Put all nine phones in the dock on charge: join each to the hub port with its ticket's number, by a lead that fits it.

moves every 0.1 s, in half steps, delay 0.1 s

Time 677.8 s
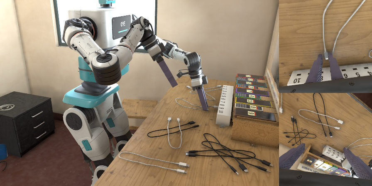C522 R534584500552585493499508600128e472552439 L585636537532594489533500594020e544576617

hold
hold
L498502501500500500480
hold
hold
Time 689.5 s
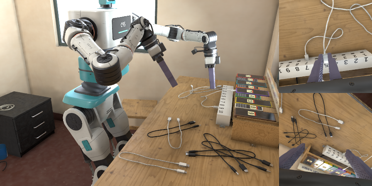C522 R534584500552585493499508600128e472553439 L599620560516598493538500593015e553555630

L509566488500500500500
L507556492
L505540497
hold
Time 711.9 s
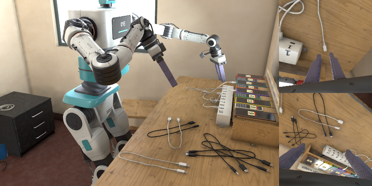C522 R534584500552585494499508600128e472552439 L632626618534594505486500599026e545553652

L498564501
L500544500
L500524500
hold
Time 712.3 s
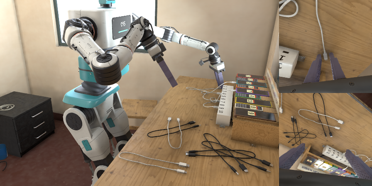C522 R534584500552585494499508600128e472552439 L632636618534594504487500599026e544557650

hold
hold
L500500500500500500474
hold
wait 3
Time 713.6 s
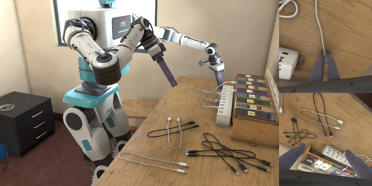C522 R534584500552585493499508600128e472552439 L631633618534594504487500599011e544555652

L492384498501502502500
L496384493500518500500
L505402481497544495500
L520442470499562494500
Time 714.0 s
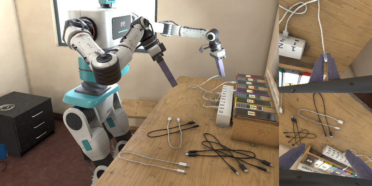C522 R534584500552585494499508600128e472552439 L631610616535594501497501600011e543546657

L535490464502566499500
L543524467502550503500
L542540476502524503500
L529534486503506501500
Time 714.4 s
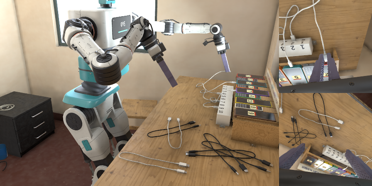C522 R534584500552585493499508600128e472552439 L638609610532594486537501593011e548547648

L513518495
hold
hold
hold
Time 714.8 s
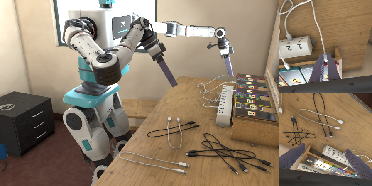C522 R534584500552585493499508600128e472552439 L641612609532594487537500593011e549548645

hold
L507500496
L517500493
L517498490
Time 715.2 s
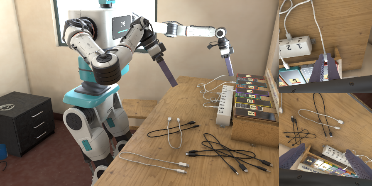C522 R534584500552585493499508600128e472552439 L642612608532594487537500593011e551548643

L516498491
L515500494
L517500493498500497500
L523500492
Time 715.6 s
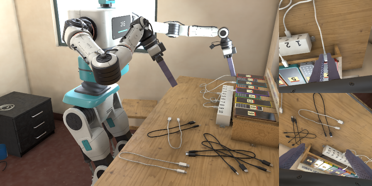C522 R534584500553585493499508600128e472552439 L644612607531594487537500593011e552547638

L526500490498500492500
hold
hold
L510500497500500496500
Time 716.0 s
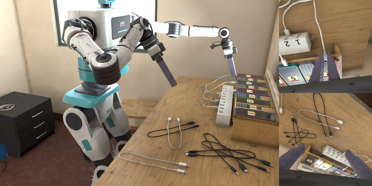C522 R534584500553585493499508600128e472552439 L645612607531594487538500593011e553547637

L500500500499500498500
L500500500499500498500
L500500500
hold
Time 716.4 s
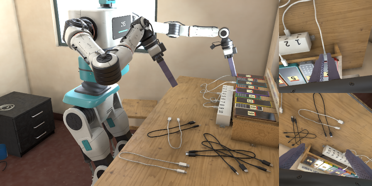C522 R534584500552585493499508600128e472552439 L645612607532594487538500593011e552548638

hold
R500500500500500500460 L500500500500500500519
R500500500500500500460
R500500500500500500460
R500500500500500500460
R500500500500500500460
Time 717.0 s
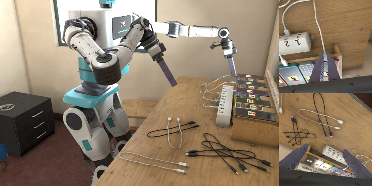C522 R534584500552585493499508600090e472552439 L645612607532594487538500593025e552548638

R500500500500500500460
R500500500500500500460
R500500500500500500469
hold
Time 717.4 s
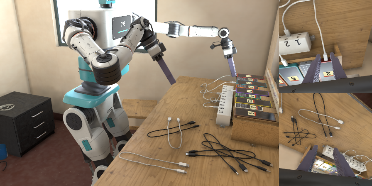C522 R534584500552585493499508600032e472552439 L645612607532594487538500593030e552548639

hold
R500512504499486503500 L497482502499500498500
R501532513496464509500 L490454503497500495500e487480542
R499550519495442516500 L468434500498504492500e475476569
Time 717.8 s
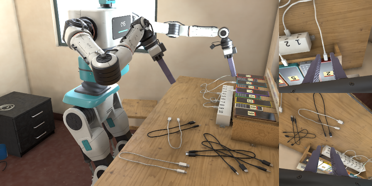C522 R534586500551586497491509599030e470553438 L644609607533594487537500593030e551546643

R502564524495424519500 L434432493499508494500
R501572527497414520500 L407444486500512500500
R500572528500412521500 L391464478504516507500
R501576527500412516500 L385478475506518510500
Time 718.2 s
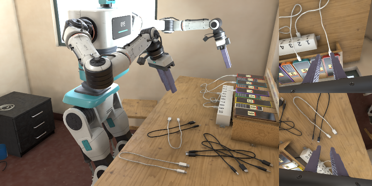C522 R535600506533592519437506578030e466556437 L629596605535592484543499590030e543542659

R502580529501410511500 L383482476509518511500
R501582522501426506500 L381482475510518513500
R501580513500458500500 L382482474510518513500
R500562504499482498500 L382482474511518512500
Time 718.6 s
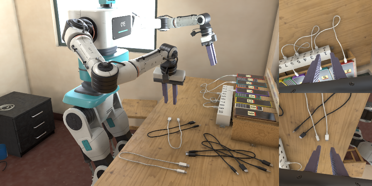C522 R535618511510594533405499531030e471562442 L604592600526596487555496583030e538540666

R498528501 L382482474511518512500
L396484478510516510500e499486503
L417486483509512508500
R502500499 L445492487506508506500
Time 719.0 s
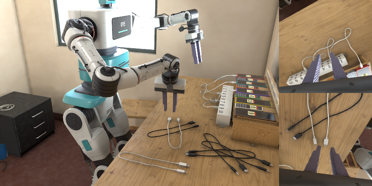C522 R535624511509594533404500526030e470564442 L580588595519598492565493576030e537538667

L475496493
hold
hold
hold
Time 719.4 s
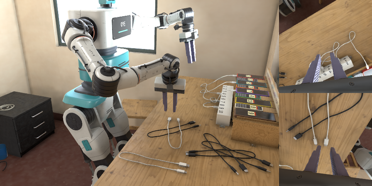C522 R535624511509594533404500527030e470564442 L575587594517598493567493574030e537538667

R500530500500498500500
R500560500
R498562501
R500544500
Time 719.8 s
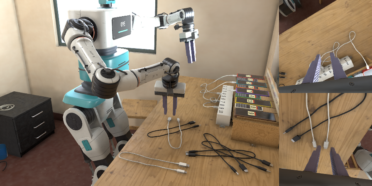C522 R535632511509594533403500526030e469568444 L575587594517598493567494574030e537538667

R498524501
hold
hold
hold
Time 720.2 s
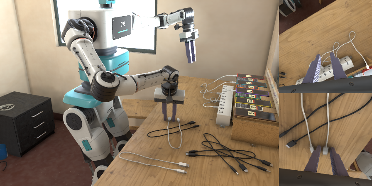C522 R535636511509594533403500526030e469569444 L575587594517598493567494574030e537538667

R500500500500498500470
hold
hold
hold
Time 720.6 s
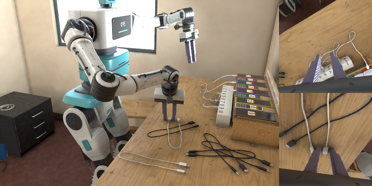C522 R535636511509594533403500525017e469569444 L575587594517598493567494574030e537538667

hold
hold
R500482500
R501450497
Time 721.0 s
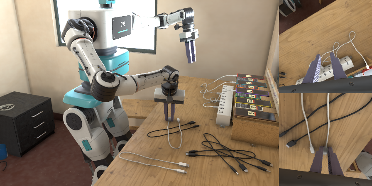C522 R535635511508594533403500525015e469568444 L575587594517598493567494574030e537538667

R500416496e506460483
R500390496
R499378494498500497500
R497374495497500490500
